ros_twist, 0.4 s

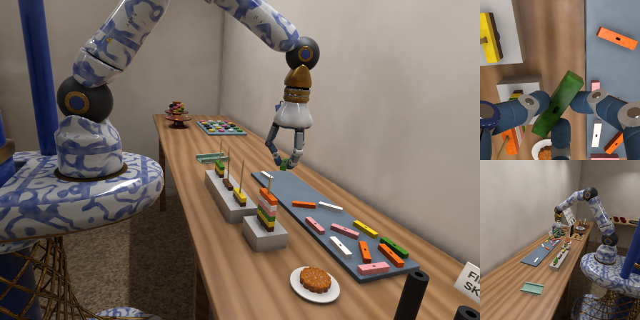R 516 -140 168, -1 1 -100, 83 -56 -1, 20, tips 0 -18 147, 15 9 146, -14 9 146. Base. Camera 168 -730 383, 34 89 -31, 94 -33 7

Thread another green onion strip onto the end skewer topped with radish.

twist: {linear: {x: -0.173, y: 0.103, z: 0.046}, angular: {x: 0.00, y: 0.03, z: 1.22}}
gripper: {position: 0.005}
thumb: {thumb_x: 0.000, thumb_y: 0.000, thumb_z: 0.000}
index: {index_x: 0.000, index_y: 0.000, index_z: 0.000}
middle: {middle_x: 0.000, middle_y: 0.000, middle_z: 0.000}
cmd_vel: {linear: {x: 0.000, y: 0.000}, angular: {z: 0.000}}
